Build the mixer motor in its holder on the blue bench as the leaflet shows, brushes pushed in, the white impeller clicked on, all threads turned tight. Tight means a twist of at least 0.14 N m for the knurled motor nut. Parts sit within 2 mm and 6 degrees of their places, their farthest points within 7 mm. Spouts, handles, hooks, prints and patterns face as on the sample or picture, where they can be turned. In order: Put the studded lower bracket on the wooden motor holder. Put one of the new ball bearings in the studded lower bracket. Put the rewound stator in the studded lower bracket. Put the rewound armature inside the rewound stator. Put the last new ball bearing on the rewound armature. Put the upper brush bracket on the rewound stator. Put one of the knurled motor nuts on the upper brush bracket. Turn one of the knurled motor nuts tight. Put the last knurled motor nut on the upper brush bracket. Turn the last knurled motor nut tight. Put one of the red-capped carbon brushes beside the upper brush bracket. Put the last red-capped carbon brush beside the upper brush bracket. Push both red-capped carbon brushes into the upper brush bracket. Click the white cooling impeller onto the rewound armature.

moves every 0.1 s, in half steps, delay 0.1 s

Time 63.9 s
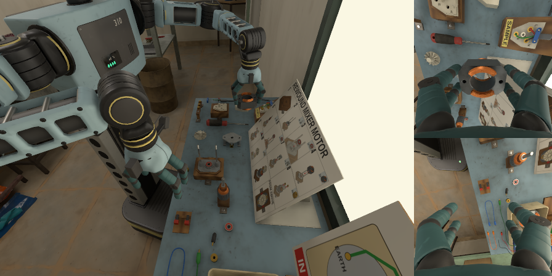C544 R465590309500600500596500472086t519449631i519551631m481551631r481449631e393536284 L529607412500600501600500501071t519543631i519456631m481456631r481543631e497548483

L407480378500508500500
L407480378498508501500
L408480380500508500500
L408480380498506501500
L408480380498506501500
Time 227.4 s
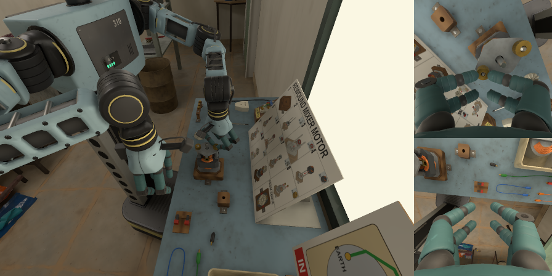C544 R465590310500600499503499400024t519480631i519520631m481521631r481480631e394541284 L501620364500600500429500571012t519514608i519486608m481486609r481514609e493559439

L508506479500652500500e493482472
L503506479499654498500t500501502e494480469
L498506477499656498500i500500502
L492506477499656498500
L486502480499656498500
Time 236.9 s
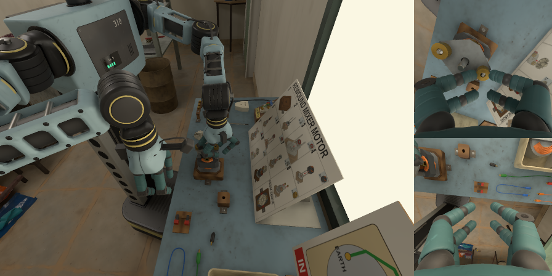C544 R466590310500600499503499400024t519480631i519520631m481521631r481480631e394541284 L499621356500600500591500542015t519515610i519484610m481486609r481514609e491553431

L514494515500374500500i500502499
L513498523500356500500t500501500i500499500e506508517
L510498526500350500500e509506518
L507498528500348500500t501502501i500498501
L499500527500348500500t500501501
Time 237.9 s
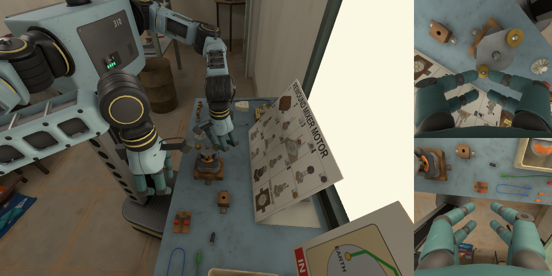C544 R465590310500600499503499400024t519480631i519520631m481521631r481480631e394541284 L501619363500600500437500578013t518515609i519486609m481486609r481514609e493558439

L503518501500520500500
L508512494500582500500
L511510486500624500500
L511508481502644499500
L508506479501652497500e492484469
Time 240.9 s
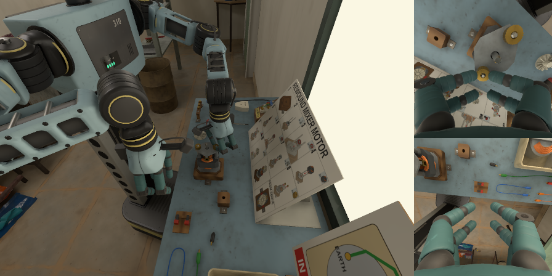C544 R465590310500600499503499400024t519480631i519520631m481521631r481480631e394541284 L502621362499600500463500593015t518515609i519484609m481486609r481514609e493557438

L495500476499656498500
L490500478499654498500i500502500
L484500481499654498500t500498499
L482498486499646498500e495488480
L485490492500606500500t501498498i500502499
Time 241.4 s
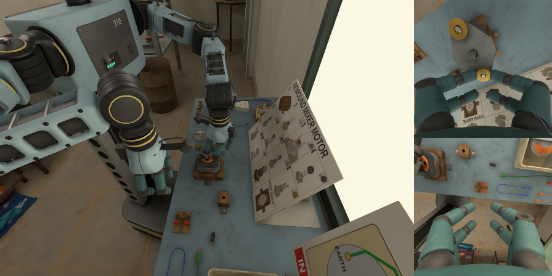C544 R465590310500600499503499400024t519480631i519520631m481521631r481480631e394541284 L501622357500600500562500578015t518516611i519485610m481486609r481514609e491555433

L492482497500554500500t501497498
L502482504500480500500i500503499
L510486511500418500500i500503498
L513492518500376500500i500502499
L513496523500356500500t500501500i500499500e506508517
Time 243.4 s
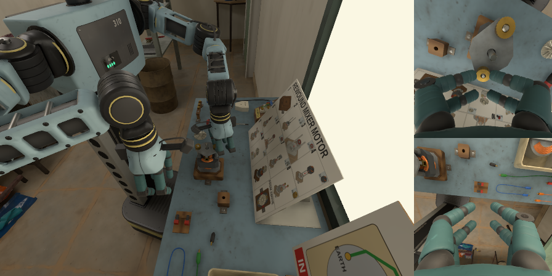C544 R466590309500600499503499400024t519480631i519520631m481521631r481480631e394541284 L502622361499600500483500599016t518516610i519484609m481486609r481514609e493556437

L490500478499654498500t500498500
L484500481499654498500
L482500486500646500500t500498499
L485500492500606500500t500498499i500502499
L489500496500562500500t500498498i500503499
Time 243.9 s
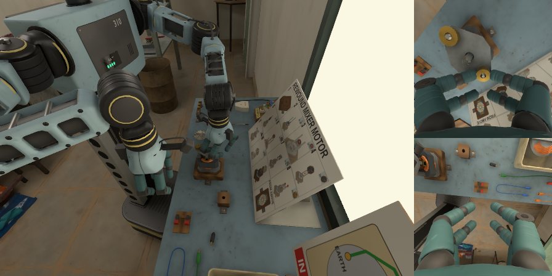C544 R466590310500600499503499400024t519480631i519520631m481521631r481480631e394541284 L500622357500600500577500564015t518516610i519484610m481486609r481514609e491554432

Lt500497498
hold
hold
hold
L499488503t500497498i500503498
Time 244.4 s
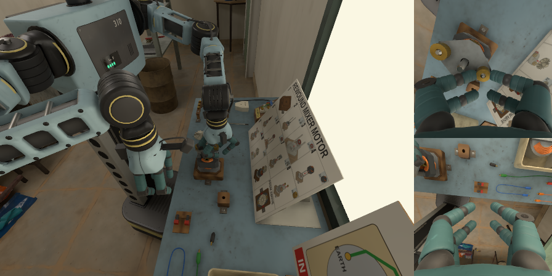C544 R466590310500600499503499400024t519480631i519520631m481521631r481480631e394541284 L499622356500600500591500541015t518516610i519485610m481486609r481514609e491554431

L499480503500492500500
L505480506500454500500t500496498i500504498
L511486510500408500500e504494505
L515494517500372500500t500498499i500501499e506498513
L515498522500356500500t500501501i500499501
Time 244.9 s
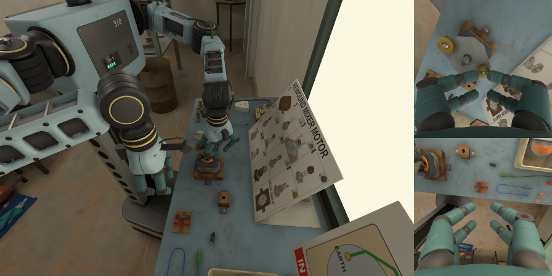C544 R465590309500600499503499400024t519480631i519520631m481521631r481480631e394541284 L500619356500600500582500558009t518513608i519487608m481486609r481514609e491553432

L509498524500350500500t500502501i500498501
L506498526500348500500i500498501
L499498527500348500500
L495498527500346500500t500501500e507512523
L488500526500346500500e506512522
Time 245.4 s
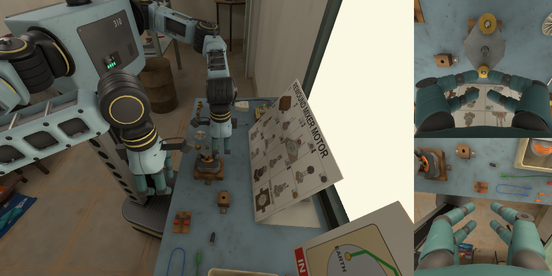C544 R466590309500600499503499400024t519480631i519520631m481521631r481480631e394541284 L502619360500600500495500600012t518514609i519486609m481486609r481514609e493555436

L486502522500354500500e504512518
L488510517500394500500
L494518510500446500500
L501516502500520500500
L508512494500582500500
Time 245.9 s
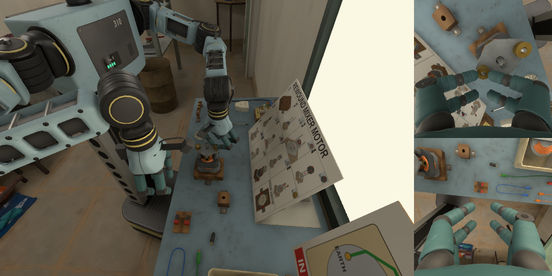C544 R465590310500600499503499400024t519480631i519520631m481521631r481480631e394541284 L500620364500600500422500562012t518514608i519486609m481486609r481514609e494557440

L511510486502624499500t500501502
L511508481502644499500
L506506480500652500500e492484469
L502504477500654500500t500499501i500501501
L496500478499654498500
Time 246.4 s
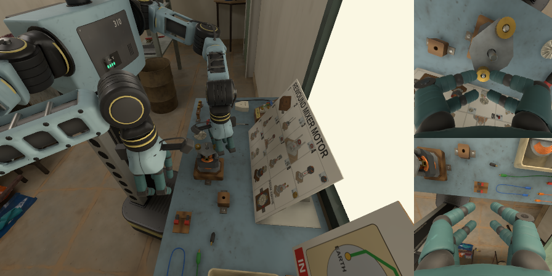C544 R466590309500600499503499400024t519480631i519520631m481521631r481480631e394541284 L502622361500600501494499600016t518516610i519484609m481486609r481514609e492555435

L490500478499654498500
L484500481499654498500t500498499i500502500
L482498486500646500500e493488481
L485490492500608500500i500502499
L492480497500554500500t500497499
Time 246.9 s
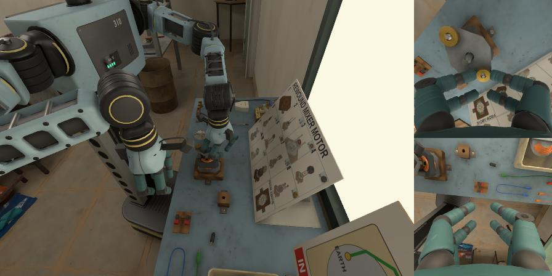C544 R466590310500600499503499400024t519480631i519520631m481521631r481480631e394541284 L500622357500600500577499564015t518516610i519484610m481486609r481514609e491554432

L502480504500480500500t500497498i500503498
L510484511500418500500
L513494518500376500500t501498498i500502499
L515498522500356500500t500501500i500499500e506506517
L509500524500350500500e507508519
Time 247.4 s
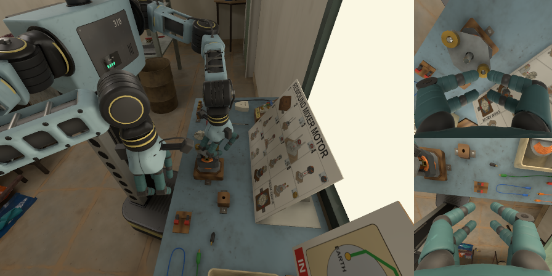C544 R465590309500600499503499400024t519480631i519520631m481521631r481480631e394541284 L501619357500600501570499572010t519513608i519487609m481486609r481514609e492553432

L506500526500348500500e508508521
L499500527500348500500e508508523
L495498527500346500500e508512525
L490498525500346500500
L486500522500354500500
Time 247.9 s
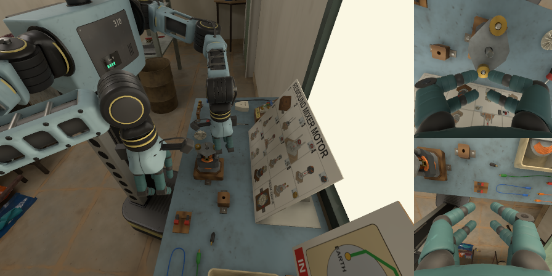C544 R466590310500600500503499400024t519480631i519520631m481521631r481480631e394541284 L502619362500600500464500593013t518514609i519485609m481486609r481514609e494555438

L488510517500394500500
L492518511500446500500
L501518502500520500500
L507512492500582500500
L511510486500624500500t500501502e495486476
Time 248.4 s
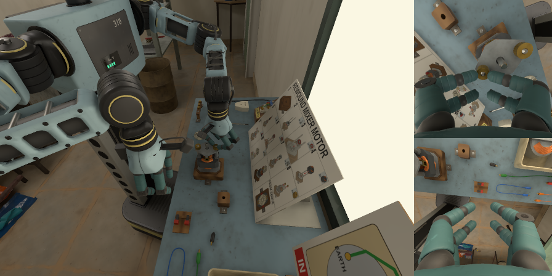C544 R465590310500600499503499400024t519480631i519520631m481521631r481480631e394541284 L500621364500600500423500564012t518514608i519485609m481486609r481514609e494558440

L511506481500644500500e493482472
L507504477499652498500i500501501e492482469
L502500477499654498500
L496500478499654498500i500502500
L491500480499654498500i500502500
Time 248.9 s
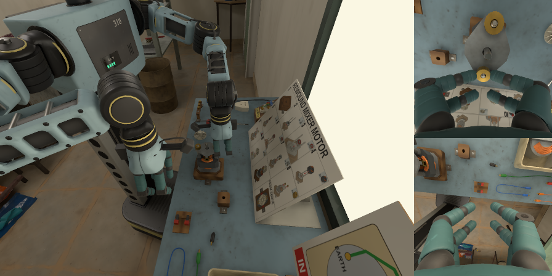C544 R465590310500600499503499400024t519480631i519520631m481521631r481480631e394541284 L502622360500600500515500599016t518516610i519484610m481486609r481514609e492555434

L484500481499654498500t500498499
L482500486500646500500e493490481
L485500492500606500500i500503499
L489500496500562500500t500497499
L496500500
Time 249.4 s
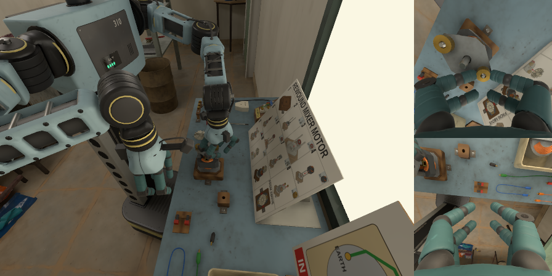C544 R466590310500600499503499400024t519480631i519520631m481521631r481480631e394541284 L500622356500600500586500551015t518516610i519485610m481486609r481514609e491553431

hold
Lt501497498
Li500503498
L498498501
L498490501t500497498i500504498
L499480503500492500500
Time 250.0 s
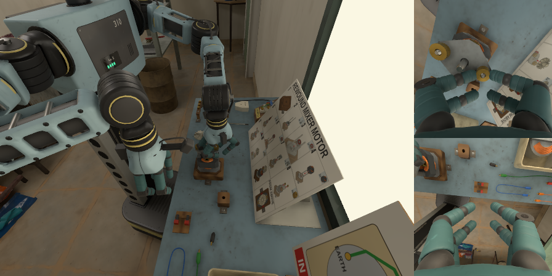C544 R466590309500600499503499400024t519480631i519520631m481521631r481480631e394541284 L499622356500600500591500541015t519515610i519485610m481486609r481514609e491553431

L505480506500452500500
L510484511500408500500
L513494518500372500500
L515498522500356500500t500501501i500499500e507502514
L512498525500350500500t500502501i500498501e509504518
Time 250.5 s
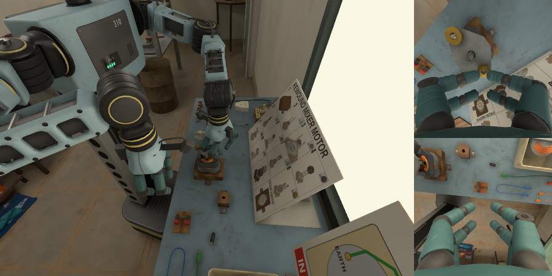C544 R465590309500600499503499400024t519480631i519520631m481521631r481480631e394541284 L501619357500600500562500579008t519512608i519488608m481486609r481514609e492553432

L507500528500348500500e508506523
L499500527500348500500i500498501
L493500528500348500500
L488498526500346500500
L484500523500354500500e505514520
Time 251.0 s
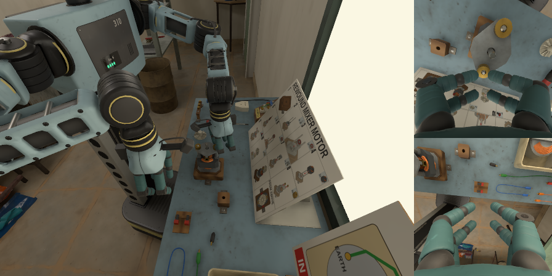C544 R465590310500600500503499400024t519480631i519520631m481521631r481480631e394541284 L502619362500600500464500593012t519514609i519486609m481486609r481514609e493555437

L488508517500394500500
L494516510500446500500
L503516501500520500500
L508512494500582500500
L511510486500624500500
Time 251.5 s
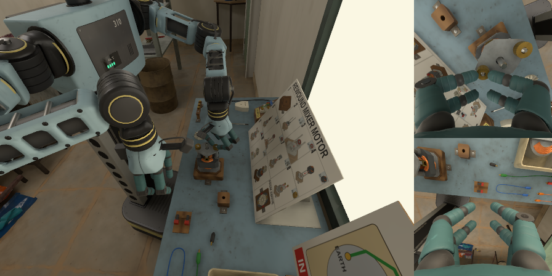C544 R465590310500600499503499400024t519480631i519520631m481521631r481480631e394541284 L501621364500600500432500573012t519514608i519486608m481486609r481514609e494557439

L511508481500644500500t500501501
L505506478502652499500t500500502e489486468
L502504477501654497500e489484468
L496502478499656498500e490484469
L490500478499654498500t499499500e490488474
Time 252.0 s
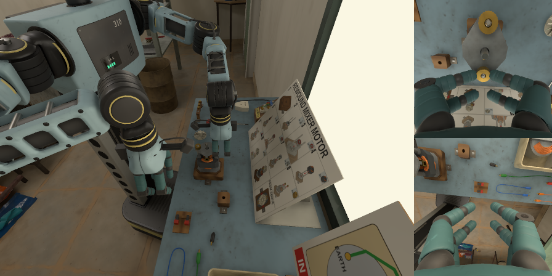C544 R466590310500600499503499400024t519480631i519520631m481521631r481480631e394541284 L502622360500600501515499599016t519516610i519484609m481486609r481514609e493555435

L484500481499654498500i500502500e491490476
L482500484500646500500t499498499
L487500491500608500500
L491500495i500502500
hold
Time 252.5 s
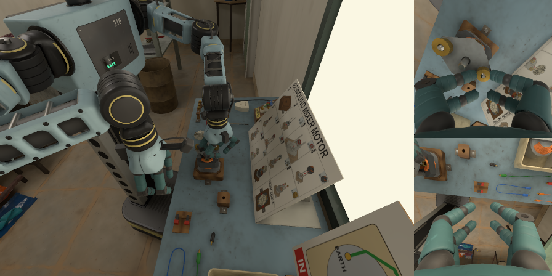C544 R465590310500600499503499400024t519480631i519520631m481521631r481480631e394541284 L500622356500600500588500547015t518516610i519484610m481486609r481514609e491553431

Li500503499
Lt500497498
hold
L498498501i500503498
L498490501
L499484503500492500500
L505482506500454500500t501497498
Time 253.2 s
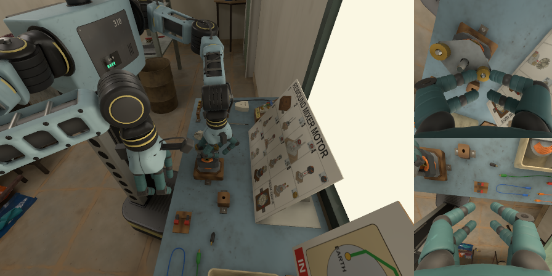C544 R466590310500600499503499400024t519480631i519520631m481521631r481480631e394541284 L499622356500600500591500541015t518516610i519485610m481486609r481514609e491553431

L511486510500408500500i500504498
L515492517500372500500t501497498i500503498e505502511
L513498523500356500500t500499500i500499500e507504514
L509498524500350500500t500500499e508506521
L504500527500348500500t499500500i500498501e508508523
